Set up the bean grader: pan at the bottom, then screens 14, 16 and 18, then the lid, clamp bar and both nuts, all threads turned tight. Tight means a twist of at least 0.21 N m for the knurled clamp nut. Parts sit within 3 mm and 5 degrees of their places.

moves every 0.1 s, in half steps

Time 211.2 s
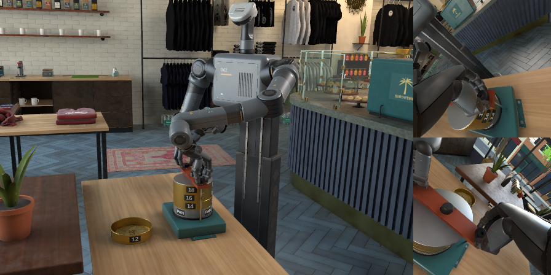C514 R486632673500600501409500458024t516526623i525566625m506566625r486559621e480604766 L502630623500600501436500424023t516474623i525435625m506433625r486439621e565558626

R503498500498468501500t500499500i500501500m500501500r500501500e463484522 L504498502500466500500t500501500i500499500m500499500r500499500
R503498500500446500500t500499500i500501500m500502500r500502500 L503498500498442501500t500501500i500498500m500498500r500498500
R501498502500422500500t500498500i500502500m500502500r500503500 L501498502499424498500t501500500i500498500m500498500r500497500
R501498502500408500500t500498500i500502500m500502500r500503500e408432556 L501498502500416500500t501501500i500497500m500497500r500497500e565506486
R501498504500402500500t500492499i501508499m500507499r499510500 L500500503500412500500t501507500i501492500m500493500r499490500
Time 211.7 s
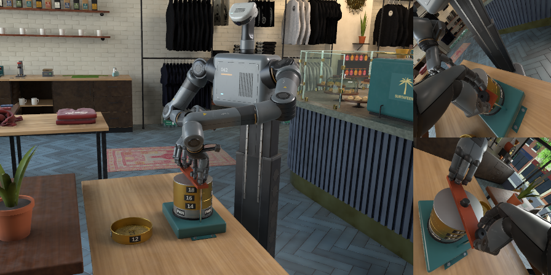C514 R486631673499600501453500412031t516523623i526569625m506570625r486563621e464594775 L502630623500600500491500400030t516477624i526431625m506430625r486436621e576559623

R500498503500400497500t500491500i501510499m500509499r499515500 L498500501500410500500t502511499i501490500m500491500r499486500
R500498503500398497500t500494500r499514500 L500500500500410500500t501507500r499489500
R498498501499400498500i500503500m500503500 L502500499500410500500r499494500e588498498
R497500503500402500500 L502502499501412502500t500499500
R496500501502404499500 L500502500500414503500
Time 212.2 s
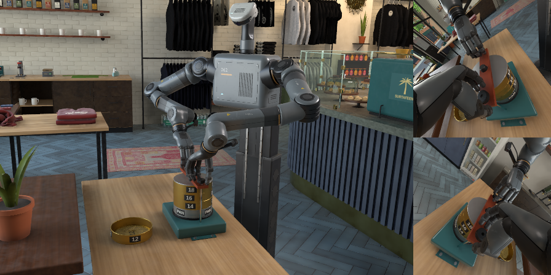C514 R486631674499600501543501410046t516515623i526578625m506578625r485578621e441569776 L502630623501600500567500426047t517485624i526422625m506422625r485422621e597560622

R494500500502406499500 L500500500498418501500
R494498500502408499500 L500500500500422500500
R497498500502416499500 L498502501501430502500
R500500500500428497500 L498502504500440503500
R502500499500452497500 L498500504498460501500
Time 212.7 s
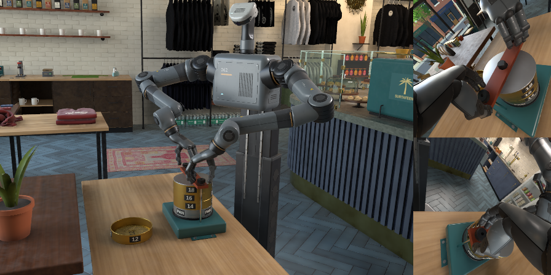C514 R485632674500600500593500463046t516515623i526578625m506578625r485578621e431554759 L502630623500600500598500481046t517485623i526422625m506422625r485422621e611560625

R502498499502480499500
hold
L500500500500500500500
hold
hold
R500502500
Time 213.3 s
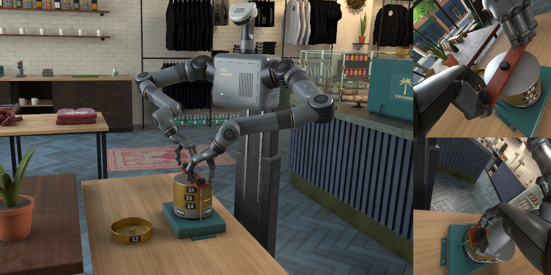C514 R485631673500600500594500466046t516515623i526578625m506578625r485578621e431554756 L502630623500600500599500484046t517485623i526422625m506422625r485422621e612561625

hold
R498502501
hold
hold
R500498500500506500500t500502500i500499500m500499500r500499500 L501500502498506501500t500499500i500501500m500502499r500502500
R502498499500516500500t500508500i499493500m500493500r501493500 L501500502498514501500t500493500i499507500m500508499r501507500
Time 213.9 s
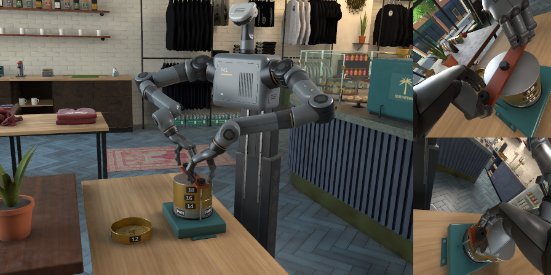C514 R485632674500600501594500465046t516516623i526578625m506578625r485578621e431554757 L502630623500600500598500483046t517484623i526422625m506422625r485423621e612561625

R500500500498540501500t500513500i499488500m500488500r501488500 L500500500500534500500t500488500i499512500m500512500r501512500
R498502501498562501500i499488500m500488500r501488500 L502500499500556500500t500488500i499512500m500512500r501513500
R501500502500578500500t500510500i499488500m500488500r501488500 L500498500500570500500t500490500i499512500m500512500r501511500
R503500500499588498500t501503499i500498499m500500499r500496500 L500498500500578500500t500497499i500504499m500502499r500504500
R503500500499596498500t503515495i499492496m500497497e546578571 L501500502500584500500t501485495i499509496m500504497
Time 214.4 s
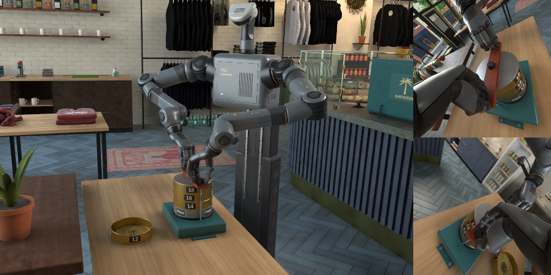C514 R485632673500600501559501419025t515525624i525567626m506567626r486562621e434558769 L502630623500600500577500436026t517475624i525433626m506433626r486439621e602558622

R503502500498602501500t504527490i499486494m500494496 L503500500500590500500t503472490i499514494m500506496
R502500499498608501500t505529489i499484495m500492497 L502498499500596500500t503469488i499516494m500508496
R503498497497614500500t505529489i499483495m500490497r500499500 L500498500500602500500i499517495m500511497r500501499e399496500
R502498496498618501500i499482495r500498500 L500498500499606498500r500502499
R499498496498622501500 L500498500499608498500m500512496
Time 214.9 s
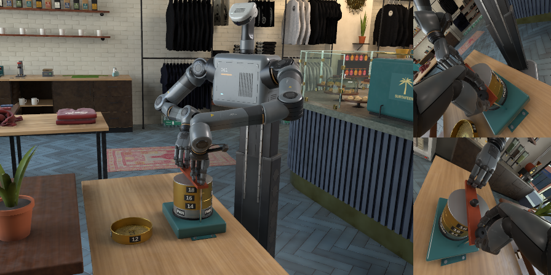C514 R486632673501600501464501407023t515528623i525566624m506567624r486562621e456588778 L502630623499600500497500400022t517473623i525435624m506433625r486439621e579559622

R500498497498616501500e612592442 L500498500499602498500t504470489r500501500
R500498497500598503500 L501498502499588498500
R502498499501576502500 L501498502499566498500
R502498499501540502500 L503498503497536500500
L503498503
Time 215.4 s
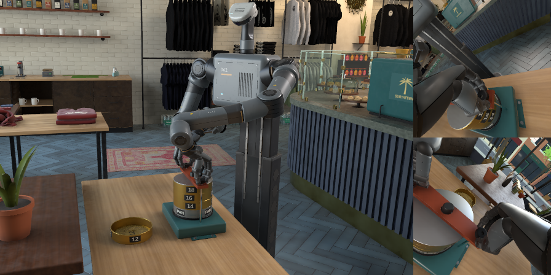C514 R486632673501600500409501458023t515527623i525566625m506567624r486561621e478604766 L502630623500600501436501423022t517473623i525435624m506433625r486440621e565557625

hold
R500498500
Rt504520494i499489497m500494498 L503498503500498500500t502479494i499510497m500507498
R500498500500496500500t501505499i500497499m500498499 L503498503500494500500t500495499i500503499m500502499
R500498500500486500500t500499500i500501500m500501500r500501500 L503498503499484498500t500501500i500499500m500499500r500499500
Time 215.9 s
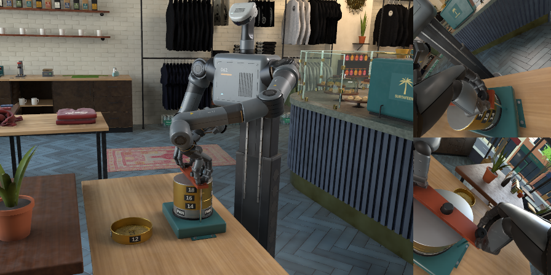C514 R486632673500600500409500458024t515527623i525566625m506567625r486561621e478604766 L502630623500600501435500424024t516475624i525435624m506433625r486440621e565557625

R500498500500464500500t500499500i500501500m500501500r500502500e459480523 L503498503499462498500t500501500i500498500m500498500r500498500e522498492
R501498502500440500500t500499500i500502500m500502500r500503500 L501498502498440501500t501500500i500498500m500498500r500497500
R500498503500420500500t500499500i500503500m500503500r500503500 L498498501498422501500t501500500i500497500m500497500r500497500
R500498503500406500500t500494500i501506500m500507500r499509500e407428552 L500498503500412500500t501505499i501494500m500494500r499491500
R500498503500400500500t501489500i501509500m500509500r499514500 L501498502500410500500t501510499i501490500m500491500r499486500e575504485
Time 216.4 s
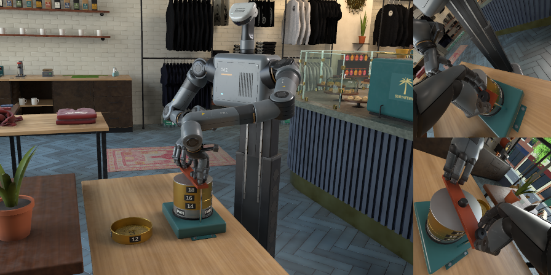C514 R486631673500600501448500415032t515523623i526571625m506572625r486567621e461592776 L502630623500600500486500401032t517478624i526431625m506429625r486435621e576559622

R500498503500398500500t501492500m500506500r499511500 L500500500500410500500
R500498503500398500500t501496500r499506500 L500500500501410502500t500504500r499493500
R498498501499398498500t501500500 L500502500501410502500t500500501i500498500r500497500
R498500501500400497500 L500502500501412502500e579494503
R497500500502404499500 L500502500500416500500
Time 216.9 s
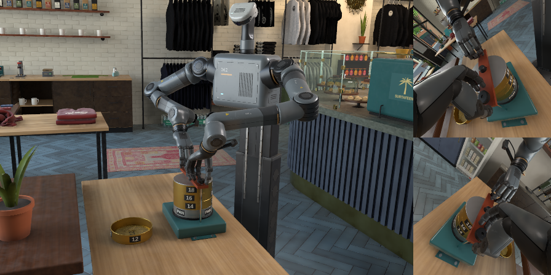C514 R486632674499600500538501408046t517515623i526578625m506578625r485578621e439566775 L502630623500600500563500423047t517485624i526422625m506422625r485422621e598558621

R494500500502408499500 L500502500500418500500
R496498498502410499500 L500500500501424502500
R499498498502418499500 L501500502500432503500
R502498499500432497500 L500502503498444501500
R501500502500458497500 L498502504498466501500
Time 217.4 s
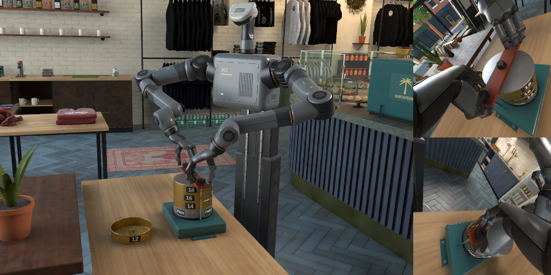C514 R485632673500600500592500460046t517515623i526578625m506578625r485578621e431552757 L502630623501600500598499479046t517485624i526422625m506422625r485422621e611558624

L498500504
L500498503501498502500
hold
hold
R502498499500506500500t500502500i500498500m500497500r500497500 L500500500500506500500t500497500i500502500m500503500r500502500
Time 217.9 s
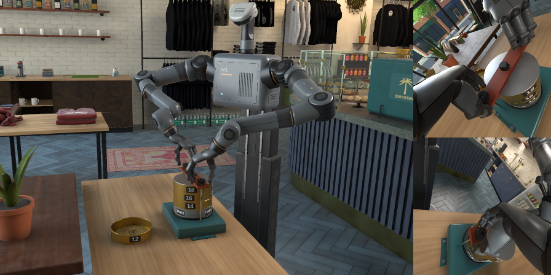C514 R485632674500600500594500466046t517515623i526578625m506578625r485578621e431552756 L502630623500600500599500484046t517485624i526422625m506422625r485422621e612559625

R502498499500516500500t500508500i499492500m500492500r501492500 L500500500497514500500t500491500i499507500m500508500r501507500
R500502500501538502500t500512500i499488500m500488500r501488500 L500500497497534500500t500487500i499512500m500513500r501512500
R498502501500562503500t500511500i499488500m500487500r501488500 L502502499499556498500t500488500i499512500m500513500r501512500
R501500502498578501500t500510501i499489500m500492500r501494500 L500500500500570500500t500489500i499511500m500511500r501511500
R503500500499586498500t501502499i500496499m500498499r500495500 L501500502500576500500t500494498i500503499m500501499r500503500
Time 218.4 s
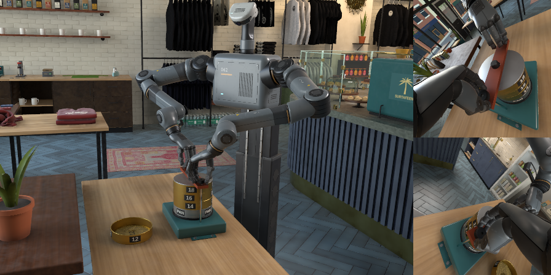C514 R485632673499600501572501430025t516525624i525567626m506566626r486564621e432553764 L502630623500600499586500448024t517474625i525433625m506434626r486436621e605556622

R503500500499590498500t502515495i499491496m500495497e541578571 L503500500500580500500t501481493i499508496m500504496
R503502500497598500500t504527490i499485494m500492496 L503500500502588499500t503470487i499514494m500507495
R503500500498608501500t505531489i499483494m500491496 L501498502500596500500i499515495m500509496
R502498499498616501500t505531488i499482494m500489496r500499500 L501498502500602500500t504471489i499518495m500512496r500502500e405500503
R502498499498620501500t506531489r500498500 L501498502499606498500
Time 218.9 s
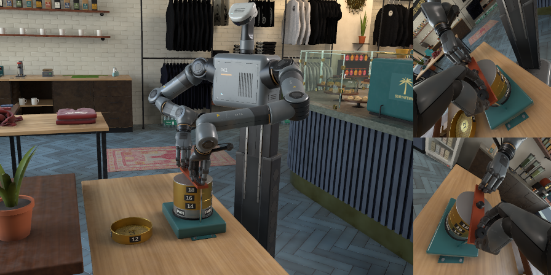C514 R486632673500600501486501401023t515527623i525565624m506566625r486561621e448580778 L502631623499600500518500402022t516472623i525433624m506432624r486437621e585558621

R502498499498620501500 L501498502499606498500
R500498497498616501500t506530489e607596443 L503498500499602498500t505470488e417490517
R502498499500600503500 L504498502497590500500
R502498499500578503500 L504498502497570500500
R503498500501544502500 L504498502499538498500
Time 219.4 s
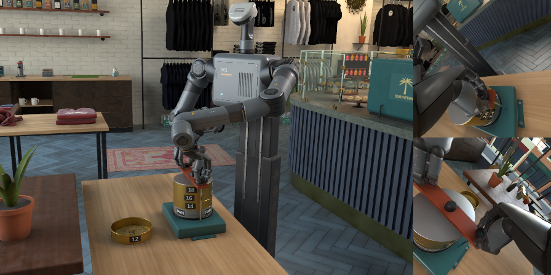C514 R486632673500600500411500454023t515526623i525565624m506566625r486559621e474602766 L502630623499600500438500421022t516473623i525435624m506434624r486438621e565556625

L504498502499512498500
hold
hold
R503498500500496500500t505522493i499487496m500492497 L506498500497496500500t503477493i499511497m500507498
R503498500500488500500t501507499i500496499m500498499 L506498500497488500500t501493498i500503499m500502499
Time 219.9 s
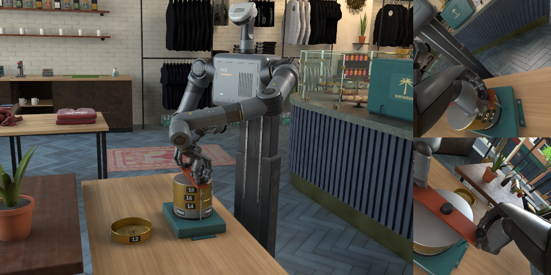C514 R486632673500600500409500459023t515527623i525566625m506566625r486559621e476603765 L502630623500600500435500424023t516473623i525434625m506433625r486438621e564556625

R503496500498468501500t500499500i500501500m500501500r500501500 L504498502498466501500t500501500i500499500m500499500r500499500
R503496500498446501500t499499500i500501500m500501500r500502500e442466534 L504496502498442501500t500501500i500499500m500499500r500498500e538500486
R501498502500424500500t500499500i500502500m500502500r500503500 L503496500500424500500t501501500i500498500m500498500r500497500
R501498502502408499500t500498500i500502500m500502500r500503500 L501498502500414500500t501500500i500497500m500497500r500497500
R500498503500400500500t500495500i501506500m500506500r499508500e406412545 L498500501500410500500t501505500i501494500m500494500r499492500
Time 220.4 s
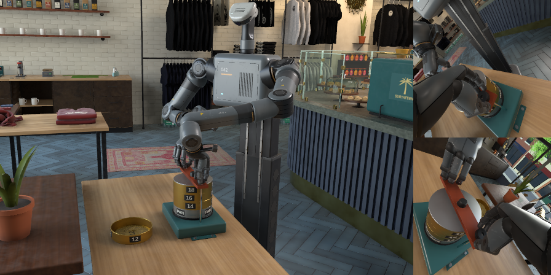C514 R486631673500600501445500417029t515523624i525568625m506569625r486562621e460592774 L502630623500600500483500402029t516477624i525432625m506431625r486435621e575557622

R500498503500398500500t501490500i501510500m500510500r499516500 L500500500500410500500t501510500i501490500m500491500r499486500
R498500504500400500500t501492500i501508500m500508499 L500500500498408501500e587496490
R500500503502400499500t501496500m500504499 L502500499498408501500t500504500
R498500501502400499500 L502500499501410502500
R497498500500404497500 L500500500501414502500t500499500
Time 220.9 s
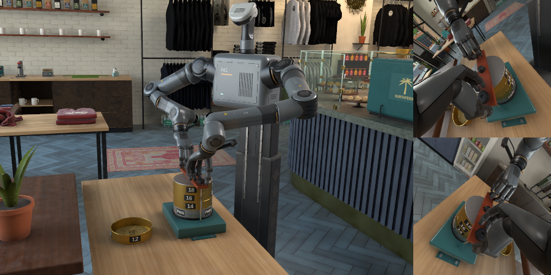C514 R486632674499600501535501406047t516515623i526578625m506578624r485578621e438565774 L502630623501600500561499421047t517486624i526422625m506422625r485422621e597557621

R496500501500408497500 L499500498498420501500
R496500501502412499500 L500500500498424501500
R496500498502418499500 L500502503500430503500
R499500498502428499500 L498500504500438503500
R503498500502450499500 L498500504500458503500
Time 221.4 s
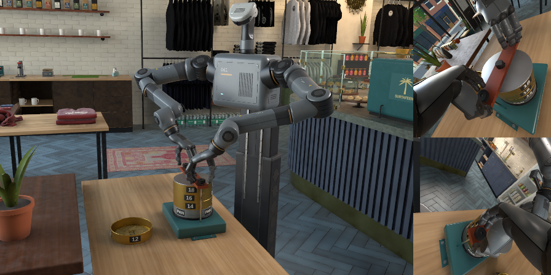C514 R485632673499600500590500457047t516515623i526578625m506578624r485578621e430550757 L502630623501600500597499476046t517485624i526422625m506422625r485422621e610556623

R503498500502476499500 L500500503501482502500
hold
L498498501498500501500
Le500492497
L500500500
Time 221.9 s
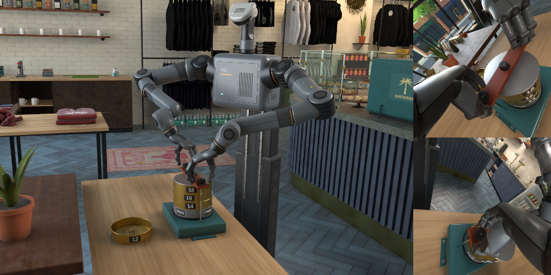C514 R485632673500600500594500467047t516515623i526578625m506578624r485578621e430550754 L502630623500600500599500484046t517485624i526422625m506422625r485422621e611557624

hold
Rt500501500i500499500r500499500 Lt500499500m500501500
R501500502500504500500t500507500i499494500m500494500r501493500 L500500500500504500500t500494500i499506500m500507500r501506500
R501500502500510500500t500512500i499488500m500489500r501488500 L500498500500508500500t500488500i499511500m500512500r501512500
R498502501498530501500t500512500i499488500m500488500r501487500 L502500499500526500500t500488500i499512500m500513500r501512500
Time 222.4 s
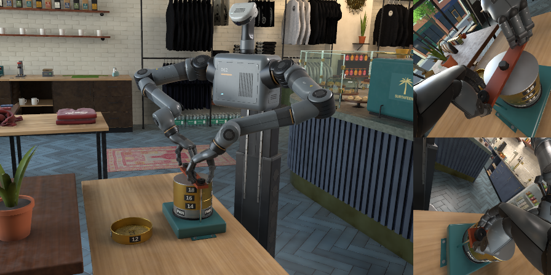C514 R485632673500600500593500463035t516521624i526572625m506573624r485571621e430550755 L502630623500600500598500481035t517479624i526428625m506428625r485427621e611556623

R498502501498554501500t500511500i499488500m500488500r501488499 L503500497500548500500t500489500i499512500m500512500r501512500
R501502502500572500500t500497500i500499500m500495500r501494499 L502500499499564498500t500498500i500501500m500502499r501506500
R500502500499580498500t502506498i500495498m500499499 L503502500499572498500t500489496i500506497m500504497
R500502500499586498500t503520494i499489496m500496497 L503502500502576499500t502477492i499512496m500507496
R500500500500594500500t504531489i499483494m500493496 L502500499502584499500t503471488i499517494m500511495
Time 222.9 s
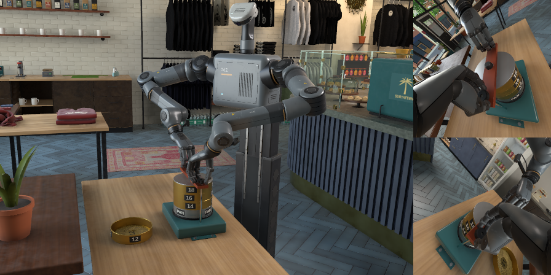C514 R486632673500600501553500415024t516526623i525566625m506567624r486561621e434557769 L502630623500600500572500431024t517473623i525433624m506432625r486438621e600554620

R502500499498604501500t504531489i499482494m500491497 L502498499500592500500t503472490
R502500499498612501500t505531489i498481494m500490497r500499500 L501498502500598500500t503472489i498519494m500514495r500502500
R500500497498616501500 L501498502500602500500i499518494
R500500497498620501500m500489496 L502498499499606498500t504471489m500513496e401494512
R499500498498622501500t506531488 L502498499499608498500
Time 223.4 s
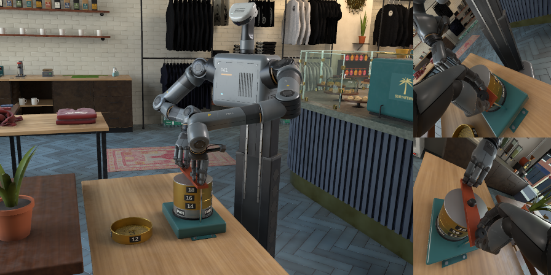C514 R486632673501600501466501406023t515527623i525565625m506567624r486560621e454587775 L502630623499600501499500400023t516473623i525435624m506432625r486439621e577557622

R499500498498610501500 L503498500499598498500
R500500500501590502500 L503500500499580498500e447490515
R500498500501560502500 L503500500499552498500t506469488i499515495
R500498500501528502500 L503498500499524498500
hold
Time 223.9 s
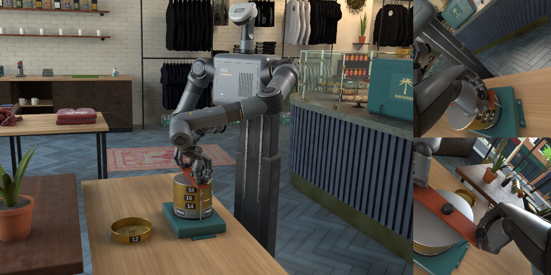C514 R486632673500600499409500458022t515527623i525565625m506567624r486560621e474602764 L502630623500600501435501424023t516473623i525435624m506433625r486440621e564555625

hold
R501498502500496500500t505522493i499486496m500493498 L504500502497496500500t503478493i499511497m500508497
R501498502500488500500t501507499i500496499m500498500 L504498502497488500500t501493498i500503499m500502499
R501498502501468502500t500499500i500501500m500501500r500501500 L504498502498466501500t500501500i500499500m500499500r500499500
R501498502501446502500t499499500i500501500r500502500e444464533 L504498502500442500500t500501500m500499500r500498500
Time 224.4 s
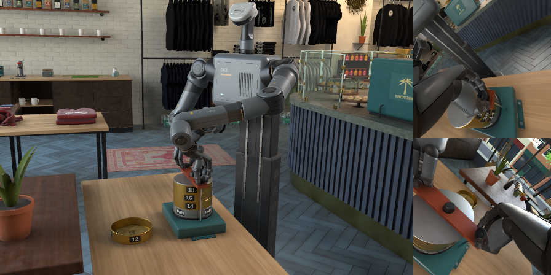C514 R486632673500600500414500449025t515526624i525567625m506568625r486560621e471601766 L502630623500600500443500418026t516475623i525434624m506432625r486440621e566555624

R501498502500422500500t499499500i500501500m500502500r500503500 L504498502500424500500t501501500i500498500m500498500r500497500
R500498503500408500500t500498500i500502500m500502500r500503500 L501498502499414498500t501501500i500497500m500497500r500497500
R500498503500400500500t500495499i501506499m500506499r499508500e409410545 L500500503499408498500t501505500i501493500m500494500r499492500e578502483
R500500503500398500500t501489499i501511499m500510499r499514500 L498500501498408501500t501509500i501490501m500491500r499490500
R500500503502398499500t501492500i501509500m500507500 L499500498498408501500t500507500i501492500r499489500
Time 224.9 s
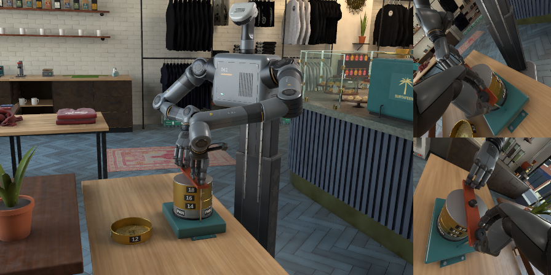C514 R486632673499600500479500402038t515519623i526573625m506575624r485570621e449581777 L502630623501600500516500401038t517481624i526427625m506425625r485431621e583556621

R498498501502400499500t501496500r499508500 L500500497501410502500t500504500m500497499r499491500e584494496
R498498501500404500500i500501500 L500500500501414502500t500501500
R497500500499406498500 L500502500500416500500
R496500501500410497500 L500502500498420501500
R494500500502414499500 L501502502500426503500
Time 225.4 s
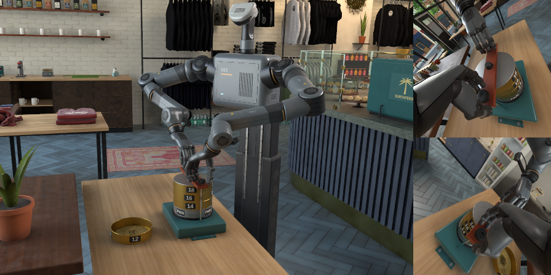C514 R486632674499600499557500418047t516515623i526578625m506578625r485578621e433554767 L502630623501600500577499436046t517485623i526423624m506422624r485422621e603554620

R497500500503420500500 L500500503500434503500
R500500500502428499500 L500500503501440502500
R501500502502446499500 L498500504501454502500
R503498500502472499500 L498500504500476503500
hold
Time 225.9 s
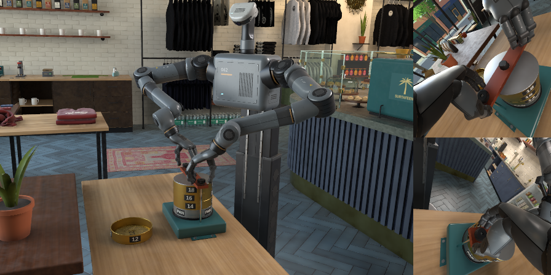C514 R485632673500600500594500466047t516515623i526578625m506578625r485578621e430548754 L502630623500600500599500484046t517485623i526422624m506422624r485422621e611555623

hold
hold
R499500498500506500500t501505501i500495500m500495500r500495500 L500498500500506500500t500494500i500504500m500505500r500505500
R499500498500516500500t501511501i499489500m500489500r501490500 L502498499500514500500t500488500i499510500m500510500r501511500
R498502501500540500500t500512500i499488500m500488500r501489500 L502500499499536498500t500488500i499511500m500512500r501512500
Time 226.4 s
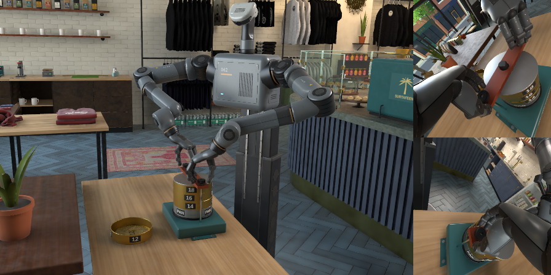C514 R485632673500600500592500461037t517520624i526573625m506573625r485573621e430548755 L502630623500600500598500480036t517480624i526427624m506427624r485427621e610554622

R500502503500562500500t500512500i499488500m500488500r501489500 L502500499499556498500t500489500i499511500m500512500r501512500
R503500503500576500500t500503500i500499500m500500499r501494500 L500500500500566500500t500496500i500501500m500500499r500504500
R501500502500580500500t502510497i500494498m500498498 L501500502500570500500t501491497i500505498m500501498
R503502500499584498500t503522492i499487495m500495497 L503500500500576500500t502479492i499511496m500505497
R504500499497594500500t504529488i499482493m500491496 L500498500500586500500t503471489i499516495m500509497e428512497
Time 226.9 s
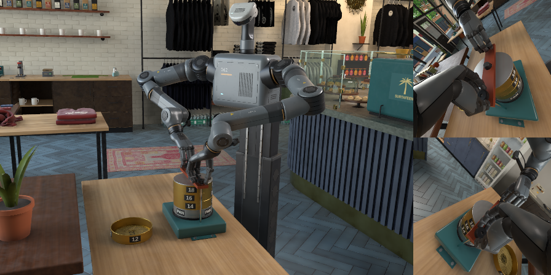C514 R485632673500600501548501412024t516526623i525567625m506567624r486563621e434556769 L502630623500600500569500427024t517472623i525432624m506431624r486436621e599554620

R503498500498604501500i499483494m500492497 L500498500500594500500t503473490m500510497
R502498499497612500500t506530489i499482494m500490497r500498500 L500498503500600500500t503472490i499517495m500512497r500502500
R502498496497620500500m500489497 L501498502499604498500t503472489e402500509
R500498497498622501500 L501498502499606498500t504471489
R500498497498620501500m500490497 L503498500499606498500
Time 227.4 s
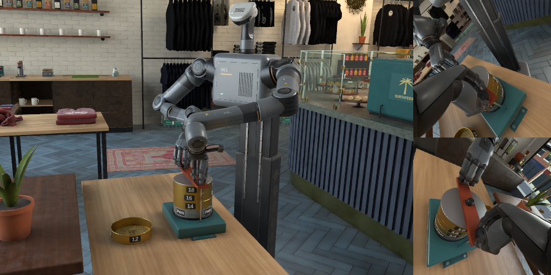C514 R486632673501600500449501414023t516527623i525566624m506566624r486561621e454587774 L502630623499600500483500401022t516472623i525434624m506432625r486437621e575555622

R500498497500604503500 L503498500499592498500
R502498499501582502500 L503498500499574498500e451490514
R502498499501550502500 L504498502499544498500
L504498502499518498500
hold
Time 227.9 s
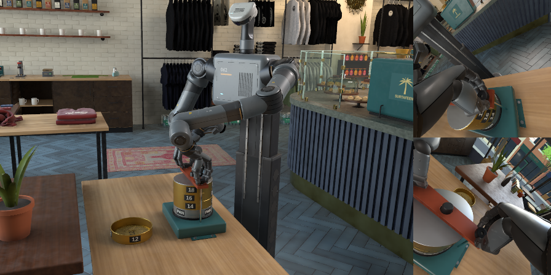C514 R486632673500600500409500459023t516527623i525566624m506566624r486561621e472601764 L502630623500600501434501425022t516473623i525435624m506433625r486438621e563554625

hold
R502498499500496500500t505525492i499486496m500492497 L504498502497496500500t503475491i499512496m500508497
R502498499500490500500t502510498i500495499m500497499 L504498502497488500500t501490498i500504499m500503499
R500496500498468501500t500499500i500501500m500501500e463480519 L505498503497466500500t500501500i500499500m500499500
R500496500498446501500i500501500r500502500 L504498502499442498500r500498500
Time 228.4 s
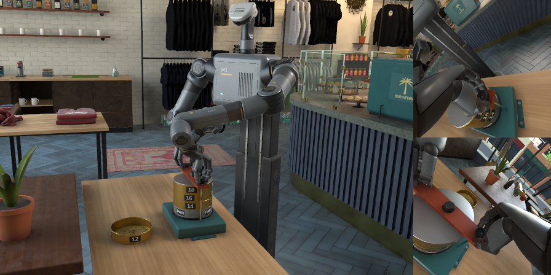C514 R486632673500600500414500450025t516525623i525567624m506567625r486561621e468599766 L502630623500600500443500418025t515475624i525434624m506432625r486438621e565554624

R501498502500422500500t500499500i500502500m500502500r500503500 L503498503500424500500t501500500i500498500m500498500r500497500
R501498502500406500500t499499500i500502500m500502500r500503500e413420549 L501498502500414500500t501500500i500497500m500497500r500497500e569500482
R500498503500400500500t500495500i500505500m500505500r499506500 L501500502500408500500t501504499i501494500m500495500r499494500
R498498504500398500500t500490500i501510500m500509500r499514500 L500500500500408500500t501510499i501489500m500490500r499487500
R500498503500398500500t501492500i501508500r499511500 L500500500500408500500t501508500i501492501m500493500r499489500e584494490
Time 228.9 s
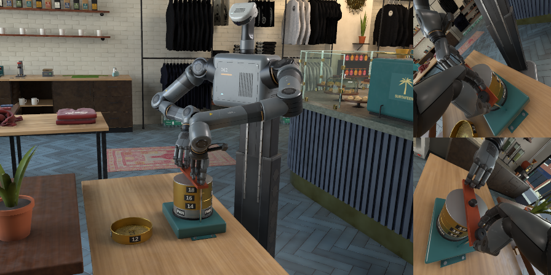C514 R486632673500600500470500405034t516521623i526571624m506572625r486567621e447579776 L502630623500600500507500400034t516479623i526429624m506428625r486432621e583555620

R498498501500398500500r499509500 L500500500500408500500r499493500
R498500501502402499500t500499500 L502502499498412501500t500501500i500499500
R497498500502406499500 L502502499498416501500
R497498500500412500500 L500500500500422500500t500499500
R494500500500416500500 L500500500501428502500
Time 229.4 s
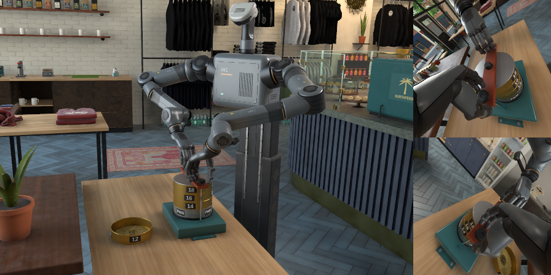C514 R486632674499600500562501422047t516515624i526578624m506578625r485578621e432553766 L502630623501600500581499441046t517485623i526423625m506422625r485422621e602552620

R494500500502422499500 L500500500500434503500
R500498500502428499500 L500502503500440503500
R503498500502442499500 L498500504501452502500
R503498500500468497500 L500500506501474502500e512506505
hold
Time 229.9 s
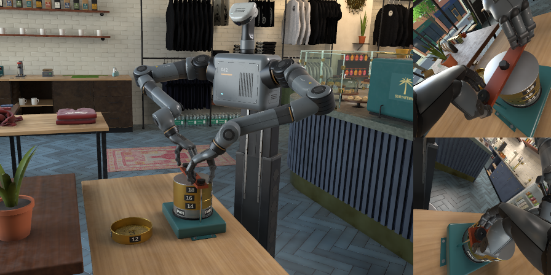C514 R485632673500600500594500466047t516515624i526578624m506578625r485578621e430546753 L502630623501600501599500484046t517484623i526422625m506422625r485422621e610552622

hold
hold
R500500500501506502500t500505500i500496500m500495500r500496500 L500500500498506501500t500496500i500504500m500505500r500505500
R502500499501516502500t500511500i499490500m500490500r501490500 L502500499498514501500t500490500i499510500m500510500r501510500
R500502500501540502500t500512500i499488500m500488500r501488500 L503500497499534498500t500488500i499512500m500512500r501512500
